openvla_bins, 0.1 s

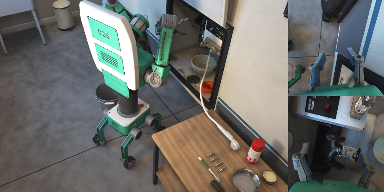R 332 -522 2048, 99 -10 9, 1 72 69, 116. L 16 -428 2402, 34 28 90, 48 -87 9, 59. Base. Camera 2037, -1 -72 -69

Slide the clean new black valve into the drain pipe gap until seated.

done
